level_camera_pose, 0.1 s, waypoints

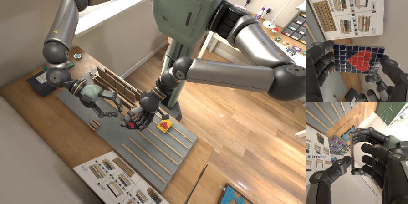R -88 551 272, 85 44 -30, 53 -60 61, 17, tips 0 -18 145, 23 17 146, 0 16 146, -23 16 147. L -21 574 227, -58 60 -55, -54 -79 -30, 83, tips 0 52 145, 23 -48 147, 0 -48 147, -23 -49 147. Base. Camera 1742, 9 86 50, 99 -11 0
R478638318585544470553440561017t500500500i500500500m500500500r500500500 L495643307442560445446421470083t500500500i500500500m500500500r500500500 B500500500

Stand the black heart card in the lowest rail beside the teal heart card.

R477637313587541472550436559017m500499500 L495643307443561445446421469068t500467496i500519499m500518499r500517499
